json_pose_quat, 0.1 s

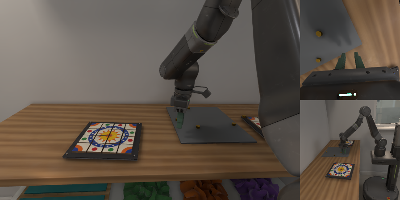R 529 104 65, 0 0 -100, -92 40 0, 27. Base. Camera -71 276 387, 94 -7 -34, -6 -100 3
{"arm": {"position": [0.529, 0.104, 0.065], "rotation": [0.001, -0.548, 0.836, 0.002], "gripper": 0.027}, "base": [0.000, 0.000, 0.000]}

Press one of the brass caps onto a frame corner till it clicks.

{"arm": {"position": [0.545, 0.051, 0.064], "rotation": [-0.003, -0.526, 0.850, -0.001]}}
